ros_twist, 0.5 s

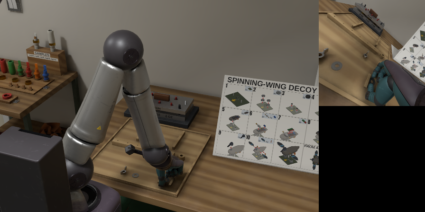R 367 -153 5, 1 0 -100, 100 -3 1, 9, tips 18 29 106, 18 63 107, 6 43 72, -9 40 64, -21 39 58. Base. Camera -688 -551 943, 81 32 -49, 36 -93 -1

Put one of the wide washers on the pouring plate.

twist: {linear: {x: 0.000, y: 0.000, z: -0.001}, angular: {x: 0.00, y: 0.00, z: 0.00}}
gripper: {position: 0.000}
thumb: {thumb_x: 0.000, thumb_y: 0.000, thumb_z: 0.000}
index: {index_x: 0.000, index_y: -0.002, index_z: -0.001}
middle: {middle_x: 0.000, middle_y: 0.000, middle_z: -0.008}
ring: {ring_x: 0.000, ring_y: 0.000, ring_z: -0.008}
little: {little_x: 0.000, little_y: 0.002, little_z: -0.006}
cmd_vel: {linear: {x: 0.000, y: 0.000}, angular: {z: 0.000}}
